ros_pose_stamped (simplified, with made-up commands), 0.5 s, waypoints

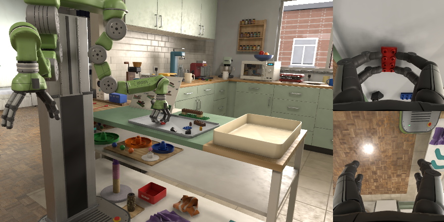R 353 -395 204, 0 0 -100, 0 100 0, 126, tips 18 -74 147, 18 74 147, -18 74 147, -18 -74 147. L 242 403 13, 1 0 -100, 18 98 0, 26, tips 18 21 130, 18 -21 130, -18 -21 130, -18 20 130. Base. Camera 1162 -743 407, -59 78 -21, 79 61 3
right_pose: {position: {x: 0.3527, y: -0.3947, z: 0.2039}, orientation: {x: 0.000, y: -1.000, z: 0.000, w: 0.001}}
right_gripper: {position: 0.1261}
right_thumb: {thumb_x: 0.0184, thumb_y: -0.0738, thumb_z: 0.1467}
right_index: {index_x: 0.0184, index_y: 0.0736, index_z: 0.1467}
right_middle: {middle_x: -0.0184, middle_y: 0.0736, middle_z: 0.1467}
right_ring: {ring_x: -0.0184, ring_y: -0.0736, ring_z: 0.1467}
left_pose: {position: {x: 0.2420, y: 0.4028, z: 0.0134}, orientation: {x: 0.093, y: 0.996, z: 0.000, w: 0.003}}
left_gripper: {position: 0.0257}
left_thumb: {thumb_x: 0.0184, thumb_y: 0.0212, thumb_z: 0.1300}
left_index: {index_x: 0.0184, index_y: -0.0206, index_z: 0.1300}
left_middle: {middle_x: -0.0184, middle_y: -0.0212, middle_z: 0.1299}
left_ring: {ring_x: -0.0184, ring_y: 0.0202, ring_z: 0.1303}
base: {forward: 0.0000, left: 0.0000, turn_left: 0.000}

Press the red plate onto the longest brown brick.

right_pose: {position: {x: 0.3527, y: -0.3940, z: 0.2038}, orientation: {x: 0.000, y: -1.000, z: -0.001, w: 0.001}}
left_pose: {position: {x: 0.2422, y: 0.4031, z: 0.0235}, orientation: {x: 0.089, y: 0.996, z: 0.003, w: 0.001}}
left_gripper: {position: 0.0110}
left_thumb: {thumb_x: 0.0184, thumb_y: 0.0132, thumb_z: 0.1260}
left_index: {index_x: 0.0184, index_y: -0.0065, index_z: 0.1240}
left_middle: {middle_x: -0.0184, middle_y: -0.0071, middle_z: 0.1239}
left_ring: {ring_x: -0.0184, ring_y: 0.0063, ring_z: 0.1234}
base: {forward: 0.0003, left: 0.0003, turn_left: -0.001}
